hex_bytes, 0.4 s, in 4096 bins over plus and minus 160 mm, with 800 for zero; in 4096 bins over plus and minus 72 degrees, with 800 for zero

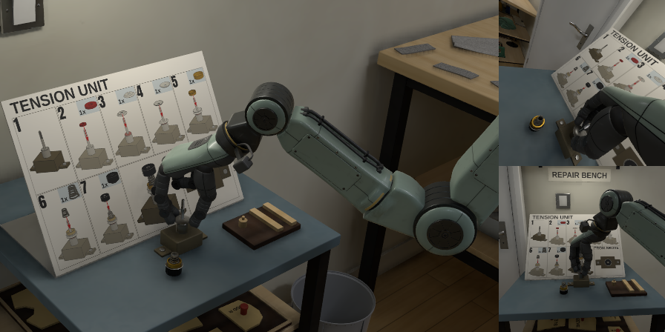R -56 785 1199, -4 100 1, -96 -4 26, 22, tips 20 34 149, 30 75 150, 8 76 150, -13 50 72. Base. Camera 850, 4 49 87, 100 -8 0

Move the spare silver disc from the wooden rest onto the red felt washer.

800800800800800800CE48007BA80A7FE82580E80182980A800800800800800800
